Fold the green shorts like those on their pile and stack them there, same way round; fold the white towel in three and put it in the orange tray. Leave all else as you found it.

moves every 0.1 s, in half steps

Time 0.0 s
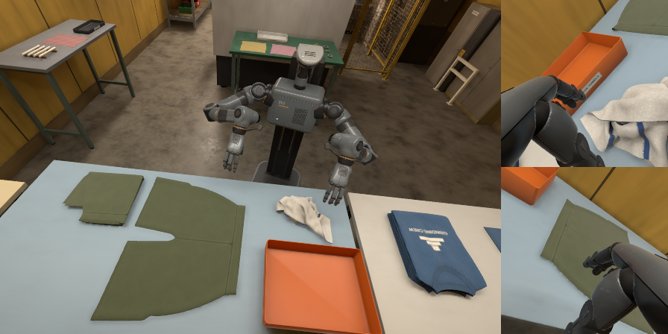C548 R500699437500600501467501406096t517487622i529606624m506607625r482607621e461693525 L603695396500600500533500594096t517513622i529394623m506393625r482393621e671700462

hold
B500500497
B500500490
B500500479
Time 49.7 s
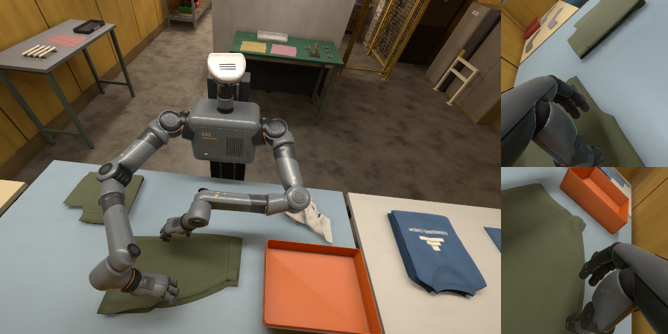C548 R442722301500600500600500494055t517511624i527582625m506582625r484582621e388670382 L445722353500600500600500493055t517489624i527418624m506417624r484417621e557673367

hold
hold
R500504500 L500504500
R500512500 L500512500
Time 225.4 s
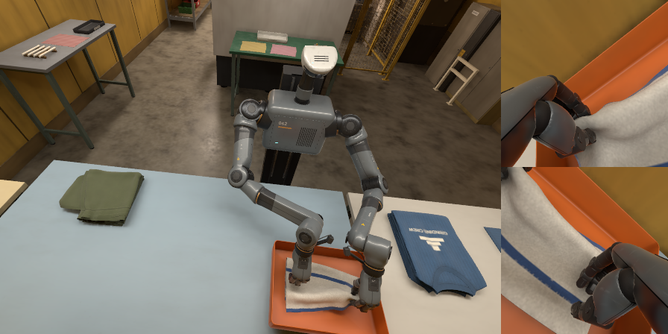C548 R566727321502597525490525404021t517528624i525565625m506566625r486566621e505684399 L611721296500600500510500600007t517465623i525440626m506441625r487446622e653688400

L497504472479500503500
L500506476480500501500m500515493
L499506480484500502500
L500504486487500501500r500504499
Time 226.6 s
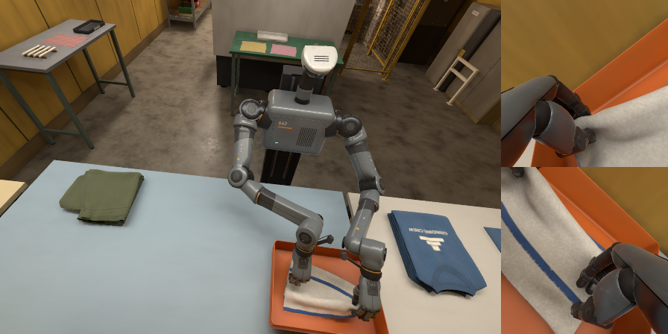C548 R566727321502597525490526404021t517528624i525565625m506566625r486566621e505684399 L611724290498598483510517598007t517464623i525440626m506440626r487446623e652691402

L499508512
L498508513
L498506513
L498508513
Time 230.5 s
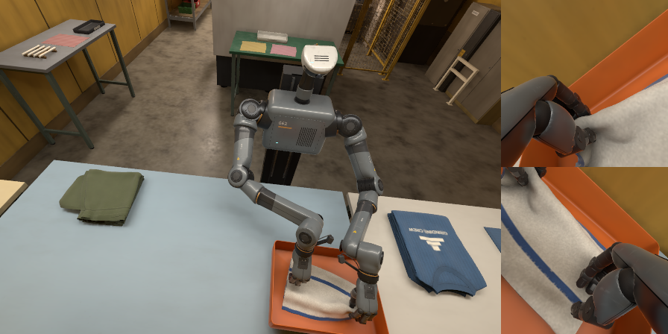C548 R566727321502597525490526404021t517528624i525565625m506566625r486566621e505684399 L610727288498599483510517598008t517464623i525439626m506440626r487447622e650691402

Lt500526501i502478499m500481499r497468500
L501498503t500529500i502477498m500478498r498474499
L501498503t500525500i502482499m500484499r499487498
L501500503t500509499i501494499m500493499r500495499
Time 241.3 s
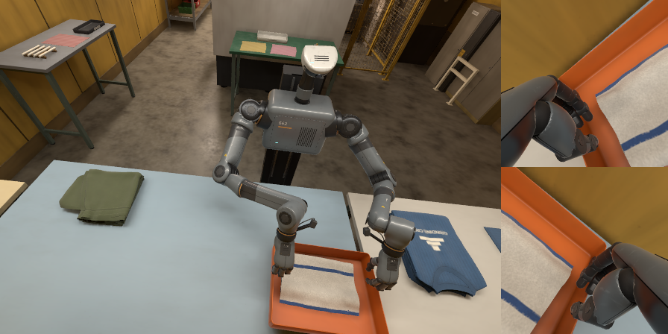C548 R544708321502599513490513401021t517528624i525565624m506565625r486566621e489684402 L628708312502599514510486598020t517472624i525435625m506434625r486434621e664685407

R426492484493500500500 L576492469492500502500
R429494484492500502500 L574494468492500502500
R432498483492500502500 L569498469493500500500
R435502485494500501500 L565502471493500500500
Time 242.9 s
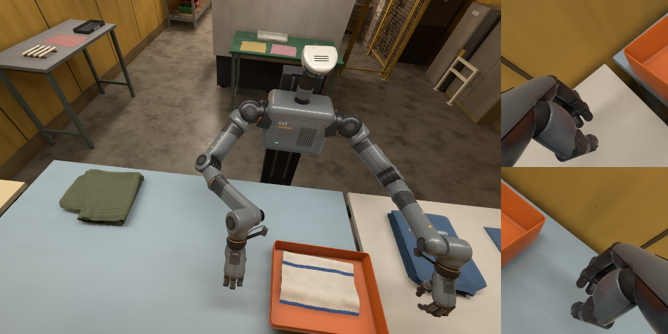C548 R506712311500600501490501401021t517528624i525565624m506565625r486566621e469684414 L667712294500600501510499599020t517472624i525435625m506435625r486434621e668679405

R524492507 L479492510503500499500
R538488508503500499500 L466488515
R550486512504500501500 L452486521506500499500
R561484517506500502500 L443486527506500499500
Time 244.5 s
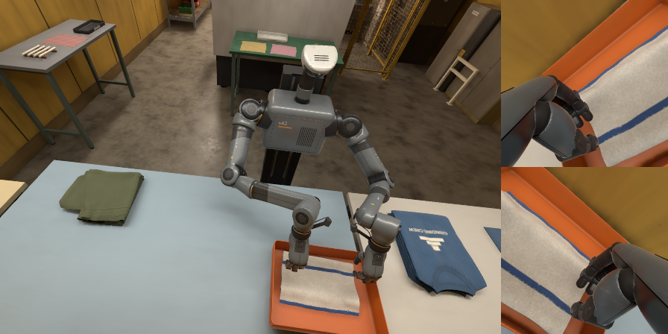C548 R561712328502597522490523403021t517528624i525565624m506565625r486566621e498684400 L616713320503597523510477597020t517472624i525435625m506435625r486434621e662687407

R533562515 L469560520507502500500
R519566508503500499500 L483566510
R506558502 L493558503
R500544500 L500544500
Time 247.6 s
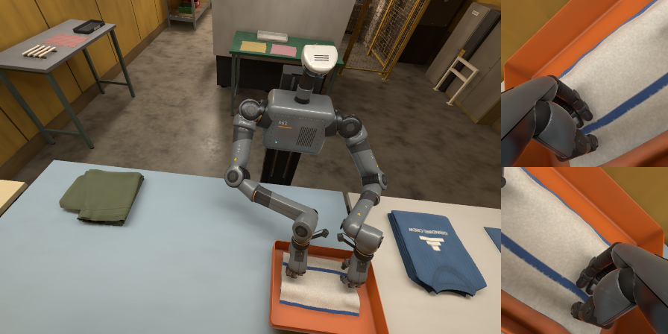C548 R564732328502597525490525404021t517528624i525565625m506566624r486566621e502690403 L613732321503597525511475596020t517472624i525435625m506435625r486434621e659693410

R498500484 L498500489
R498502484 L498500489
R500502486i500502500 L499502487
R499502487m500500501 L501502488m500499500
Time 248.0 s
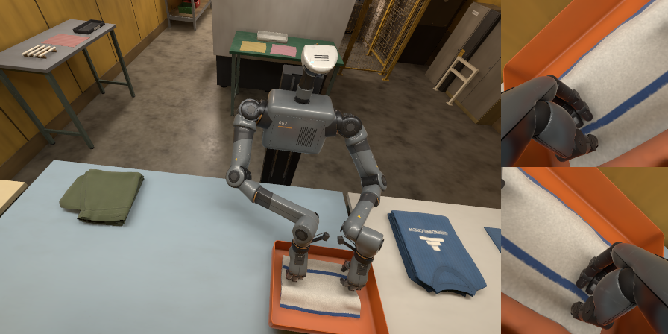C548 R564732325502597525489525404021t517528624i525565625m506566624r486566621e503688402 L613732319503597525511475596020t517472624i525435625m506435625r486434621e657692408

R499500487 L499502490
R497502486 L498502489
R498502484 L498500489
R498502484m500501500 L498502489
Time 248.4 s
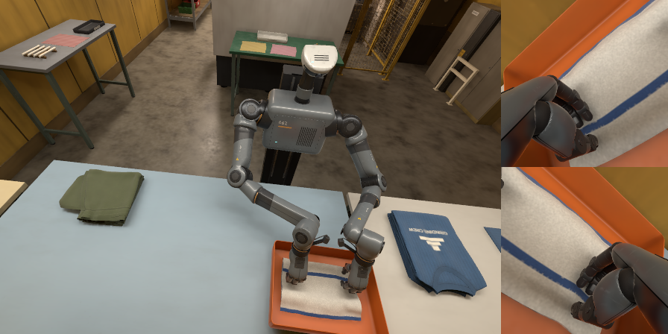C548 R564732322502597525489525404021t517528624i525566625m506565625r486566621e504687401 L612732317503597525511475596020t517472624i525435625m506435624r486434621e656692406

R499500487i500501500 L499502490
R498502492 L500502493
R499502494 L499502494i500498500m500498501
hold
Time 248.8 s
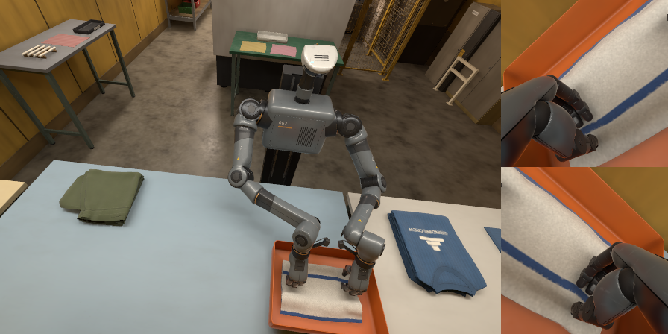C548 R564732320502597525489525404021t517528624i525565624m506565625r486566621e505686400 L612732315503597525511475596020t517472624i525435625m506435624r486435621e655691405

hold
Rm500502500
Li500499501
Rt500497500i500505501m500505500r500503500 Lt500503500i500496501m500496501r500497500
R500496500t500492500i501511501m500511500r499509500 L500498500t500509500i501489500m500489500r499491500
R500492500498500499500t500487500i502518500m500518500r499512500 L502492501500498500500t500513500i502482500m500482500r499488500
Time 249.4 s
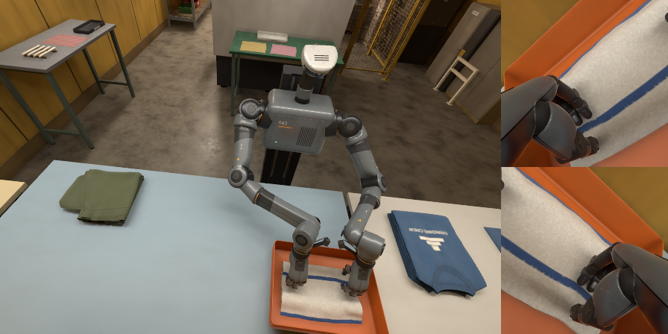C548 R564731320502597525490525404033t517523624i526572625m506573624r485572621e505686400 L612731315503597525511475596033t517477624i526428625m506428625r485429621e655691405

R501488503496500499500i502517499m500516500r499510500 L502488501497498501500i502483499m500483499r499490500
R499486504494498501500i501512499m500511499 L502484504493500500500i501488499m500488499
R500486507492498502500i500504500m500502500 L501484506489500502500
R501488510487500501500i500496501m500495501 L502488508486500503500t500501500i500503500m500503500r500499500
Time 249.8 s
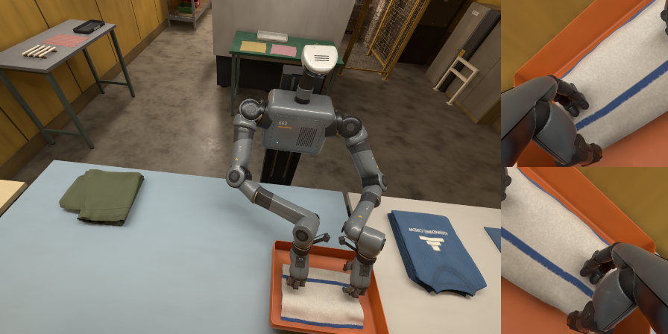C548 R564728321502598519490519402055t516514624i527586624m506585624r485579621e503687401 L612728316502598519510481598055t517485624i527413624m506413624r485421621e657692407

R501490513484500502500i499493501m500494501 L504492512484500502500i499507501m500507501
R500492514482500502500 L503494514483500500500
R500496514482500502500i500497500m500498500 L503496514482498502500i500504500
R502500516483500500500 L503498514482500502500
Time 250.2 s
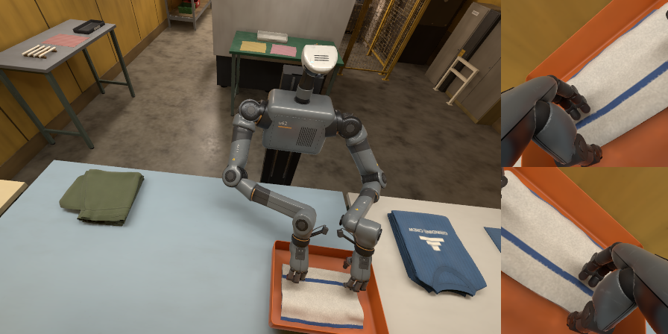C548 R564727324501600506490506401049t516514624i527580625m506580625r485579621e499690404 L613727318500600506510494599048t517486624i527421625m506420625r485421621e661694414

R501502513483500500500 L503502514483500503500m500501500
R501506513484500502500 L501504513484500502500
R501506510486500503500 L501508510486500500500
R502510508487500501500 L500510507487500501500
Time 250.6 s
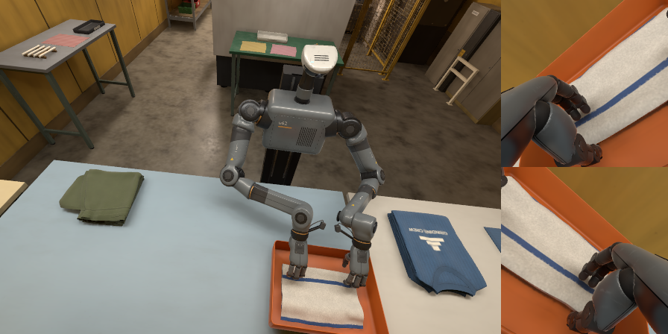C548 R564728326499600494490494401049t516514624i526579625m506579625r485579621e496693408 L613728320500600494510506599048t517486624i526421624m506421625r485421621e663697422

R502510504490500501500 L499512504492500502500
R501510503494500501500 L501510503494500501500
hold
R500502500
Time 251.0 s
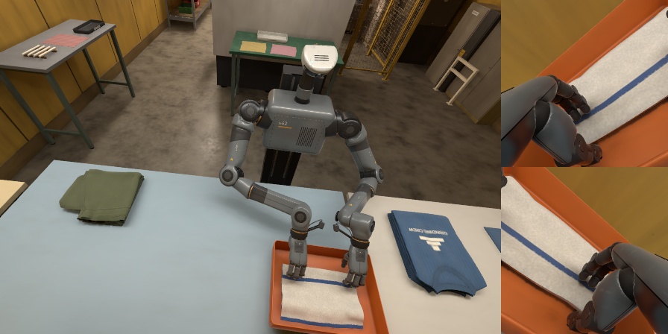C548 R564730326499600490490490401049t516514624i526579625m506579625r485579621e495695409 L613730321499600490510510599048t517486624i526421624m506421625r485421621e664698425

R500500500
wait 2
R499500494 L498500496
R499500490 L498502492
R498502489 L499502487
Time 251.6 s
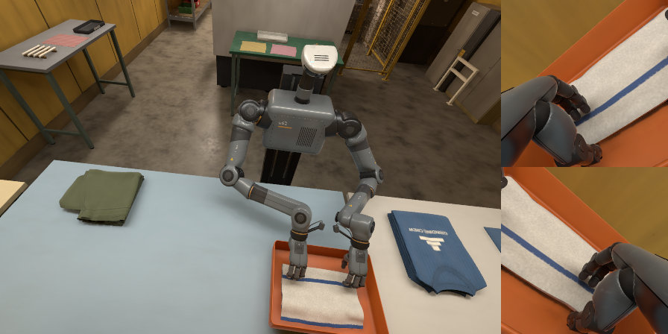C548 R564730325499600490490490401049t516514624i526579625m506579625r485579621e495694409 L613730319499600490510510599048t517486624i526421624m506421625r485421621e663698424

R498502489 L499502487
R498502489 L498500489
R498502492 L498502492
R499506497 L499506497
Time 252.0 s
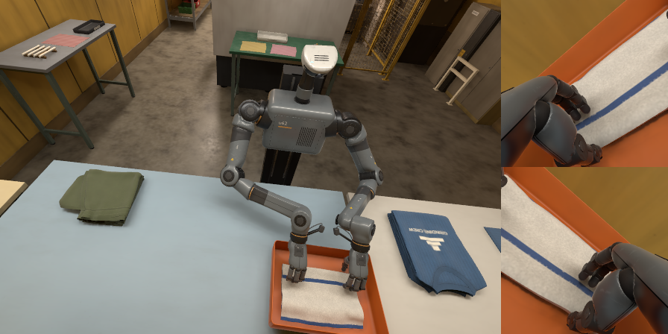C548 R563731322499600490490490401049t516514624i526579625m506579625r485579621e496694408 L613731317499600490510510599048t517486624i526421624m506421625r485421621e662698422

R500508500 L500508500
R500510500 L500510500
R500508500 L500510500
R500508500 L500510500
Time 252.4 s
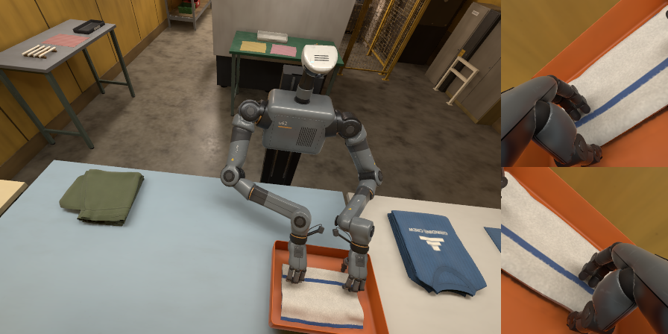C548 R564732322499600490490490401049t516514624i526579625m506579625r485579621e496694409 L613733317499600490510510599048t517486624i526421624m506421625r485421621e662699422

R500510500e497498498 L500508500
R500508500 L500506500
R500506500 L500506500
R500506500 L500508500
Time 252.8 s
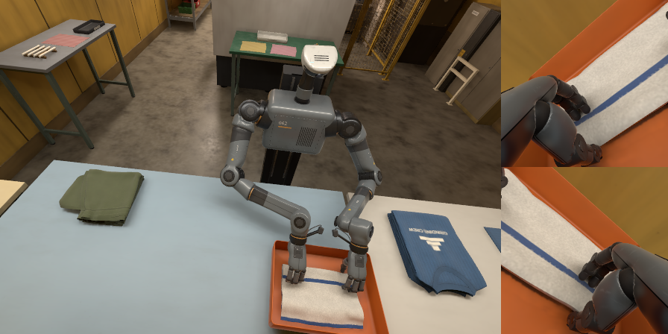C548 R564734322499599490490490401049t516514624i526579625m506579625r485579621e496694408 L613734317499599490510510599048t517486624i526421624m506421625r485421621e661699423

R500508500 L500508500
R500508500 L500508500i500499501
R500498500 L500500500
Ri500499499
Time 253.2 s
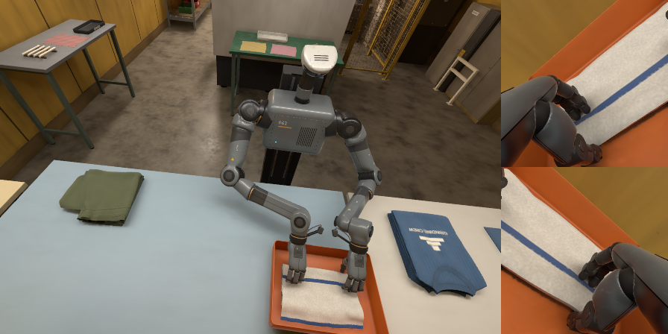C548 R564734323499599490490490401049t516514624i527579625m506579625r485579621e496694408 L613734317499599490510510599048t517486624i526421625m506421625r485421621e661699423

hold
hold
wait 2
R500504500
L500504500i500500499
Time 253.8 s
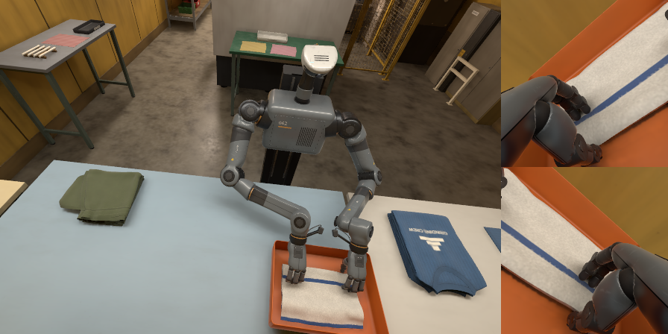C548 R564734323499599490490490401048t516514624i526579624m506579625r485579621e496694408 L613734317499599490510510599048t517486624i526421625m506421625r485421621e661699423

R500504500i500500501
R498504499m500500499 L500506500
R498506499
hold
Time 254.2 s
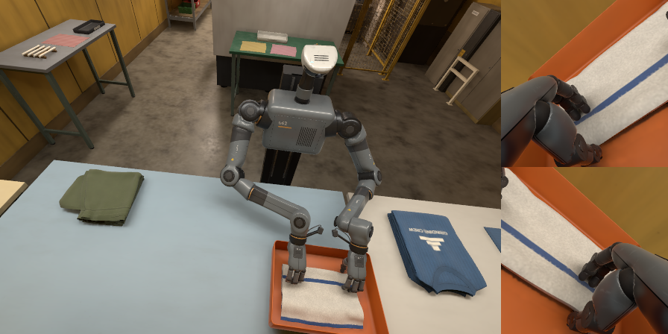C548 R564734322499599490490490401048t516514624i526579625m506579624r485579621e496694409 L613734317499599490510510599048t517486624i526421624m506421625r485421621e661699423

L500506500
Rm500499501
Ri500501500
Li500500501
hold
Rt500505500i500495500m500495500r500495500 Lt500495500i500505500m500505500r500505500
hold
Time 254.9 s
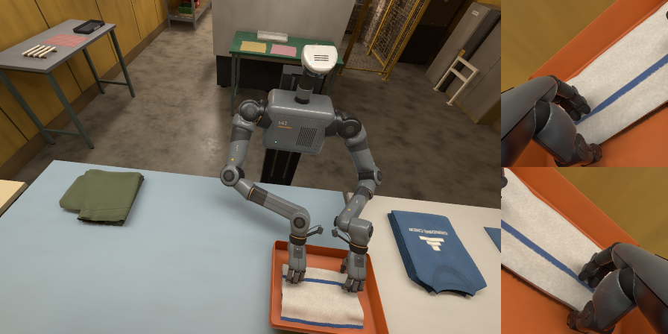C548 R564734322499599490490490401044t516516624i526577625m506577625r485577621e496694409 L613734317499599489510511599044t517483624i526423625m506423625r485423621e661699423

Rt500505500i499495500m500495500r500495500 Lt500495500i499505500m500505500r500505500
Rt500504500i499494500m500495500r500495500 L500508500t500496500i500505500m500505500r500505500
R500506500t500504500i499494500m500495500r500495500 Lt500496500i500505500m500505500r500505500
Rt500504500i499494500m500495500r500495500 Lt500496500i499506500m500505500r500505500
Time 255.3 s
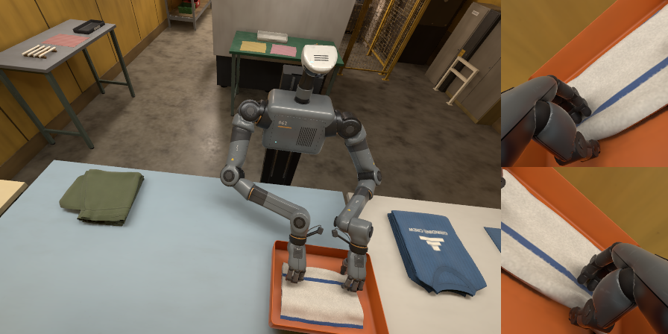C548 R564734322499599489490489401034t516521624i526572625m506572624r485571621e496694409 L613734317499599489510511599034t517478624i526427625m506428624r485429621e661699423

Rt500504500i499493500m500495500r500495500 Lt500496500i499506500m500505500r500505500
Rt500505500i499493499m500495500r500495500 Lt500495500i499506500m500505500r500505500
Rt500505500i499492499m500495500r500495500 Lt500495500i499506500m500505500r500505500
Rt500505500i499493499m500495500r500495500 L502508501t500495500i499507500m500505500r500505500
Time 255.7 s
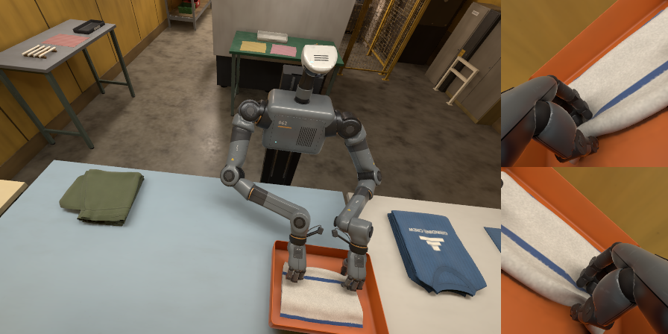C548 R564734322499599489490489401023t516526624i525565625m506567624r486565621e496694409 L613734317499599489510511599024t517473624i525433625m506433624r486434621e661699423

Rt500505500m500495500r500495500 Lt500495499i499507499m500505500r500505500
Rt500506500i499494500m500495500r500495500 Lt500495500i499508499m500505500r501506500
Rt500506500m500495500r500495500 Lt500495500i499508499m500505500r501506500
Rt500507500i499494500m500495500r500494500 L501508503t500496500m500505500r501506500
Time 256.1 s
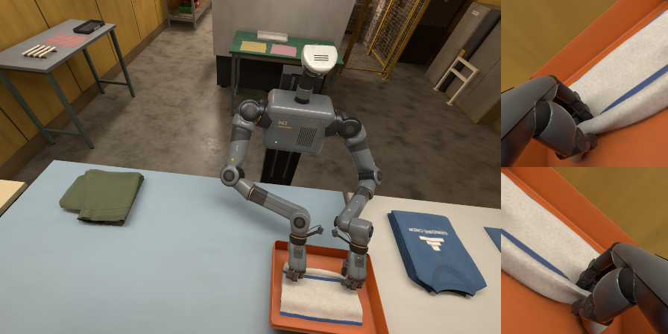C548 R564734322499599489490489401014t517531624i525561625m506562625r486560621e496694408 L613734317499599489510511599014t517469624i525438625m506438625r486441622e661699423

Rt500508499i499492499m500495500r501494500 Lt500494500i500503499m500505500r501506499
Rt500508499i499492499m500494500r501494500 Lt500494500m500506500r501506499
Rt500508499i500497499m500494500r501494500 Lt500493499m500506499r501506500
Rt500505499i500495499m500498499 Lt500496499m500502499r500502500
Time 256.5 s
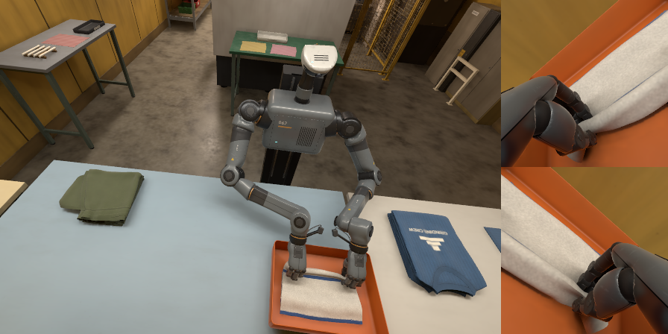C548 R564734322499599489490489401009t516534625i524558626m506559626r487553622e496694408 L613733317499599489510511599010t516467625i525439625m506441626r487447622e661699423

R499508502t502520493i499487495m500494497r500496499 Lt502481494i499511497m500506497
Rt504534485i498478491m500489495 L503508499t504468486i498519493m500510495
Rt506542477i498473487m500486493 Lt506460479i498523490m500513494
Rt506540478
Ri498475488
Rm500487494 Li498522490m500513494r500502500
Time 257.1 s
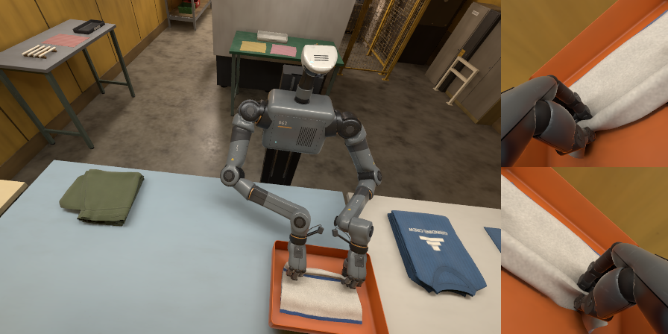C548 R564734322499599489490489401003t516537624i524556625m506559625r487551621e496694408 L613734317499599490510510599004t517462623i525441625m506441625r487447622e661699423

L501508498
hold
Rm500486494
hold
hold
Rr500498500
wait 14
R498502499 L503502499
R499494497504500501500 L503494499503500499500
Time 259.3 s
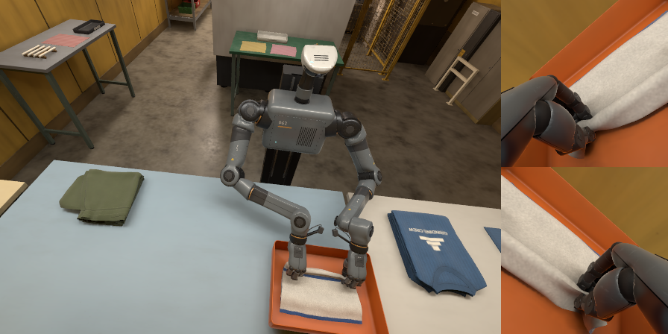C548 R564733322499599490490490401003t516537624i524556625m506559625r487550622e496694408 L613733317499600490510510599004t517462623i525441625m506442625r487447622e661699423

R499484494 L502484497506500499500
R499474494506500499500t507539479 L502474494506500499500m500513494
R497464493506500499500 L502464494504500501500
R498460492507500500500 L500458493504500501500
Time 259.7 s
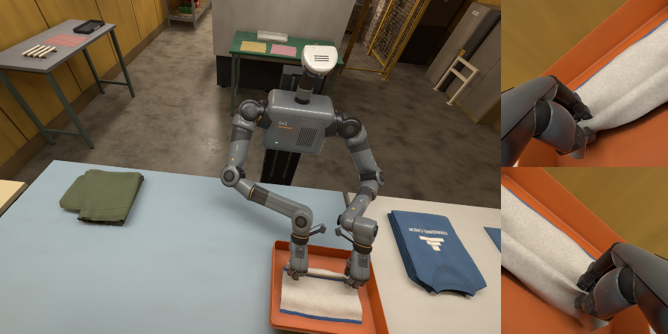C548 R564727321500600494490494401003t516538623i524556625m506559625r487549622e497692407 L613727316499600494510506599004t517463623i525442625m506442624r487447622e662697420

R498460489507500500500 L499458490506500499500
R498460484506500499500 L498460484506500499500
R498462484506500499500 L498462482506500499500r500501499
R498462482504500501500 L498462482506500499500
